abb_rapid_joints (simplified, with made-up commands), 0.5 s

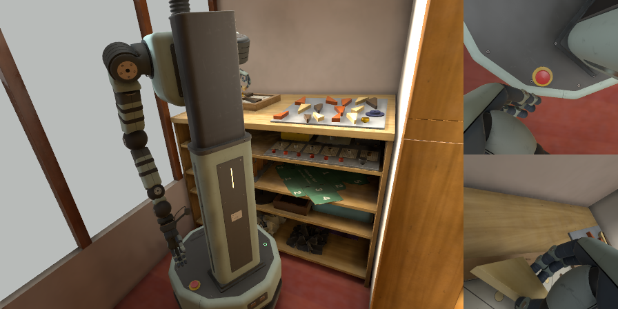R joints 109 8 -37 59 9 -63 96, 509 -533 893, -1 -1 -100, -60 -80 1, 27, tips 13 18 104, 20 59 106, 6 57 106, -9 36 47. L joints 25 3 6 56 3 1 -5, -78 202 419, -92 0 -39, -39 -1 92, 81, tips 13 10 103, 18 -89 104, 3 -90 105, -11 -90 102. Torso joints 690. Base. Camera -821 360 1144, 80 -45 -40, -53 -84 -10
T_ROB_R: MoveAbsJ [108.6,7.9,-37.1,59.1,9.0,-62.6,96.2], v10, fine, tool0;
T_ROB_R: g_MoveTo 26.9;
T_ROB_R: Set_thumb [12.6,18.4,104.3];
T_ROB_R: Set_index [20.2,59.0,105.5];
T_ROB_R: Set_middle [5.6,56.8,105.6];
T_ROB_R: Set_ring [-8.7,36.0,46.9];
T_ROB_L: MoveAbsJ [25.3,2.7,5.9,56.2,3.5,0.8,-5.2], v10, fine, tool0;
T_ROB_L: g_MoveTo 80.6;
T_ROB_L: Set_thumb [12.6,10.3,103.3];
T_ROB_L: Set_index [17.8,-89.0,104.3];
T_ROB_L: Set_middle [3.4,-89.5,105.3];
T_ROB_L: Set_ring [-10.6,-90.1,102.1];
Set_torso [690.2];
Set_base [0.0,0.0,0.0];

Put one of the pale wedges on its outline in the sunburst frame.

T_ROB_R: MoveAbsJ [104.6,10.3,-35.3,52.1,9.7,-66.6,98.5], v60, fine, tool0;
T_ROB_R: g_MoveTo 12.3;
T_ROB_R: Set_thumb [13.6,30.9,101.7];
T_ROB_R: Set_index [19.1,53.1,104.6];
T_ROB_R: Set_middle [5.3,50.8,103.6];
T_ROB_R: Set_ring [-8.7,36.1,46.8];
Set_base [0.1,0.1,0.0];
